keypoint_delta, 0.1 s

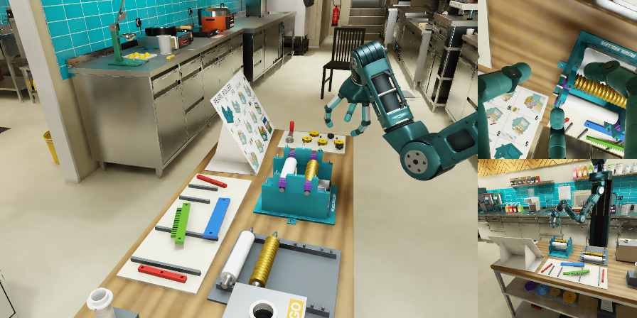R 300 385 935, -14 96 23, -48 13 -87, 65, tips 0 -41 152, 35 20 152, -35 20 153. Base. Camera 603, -1 47 88, 100 3 0

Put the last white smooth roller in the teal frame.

R499500501499502496503500504t500500500i500500500m500500500 B448498559
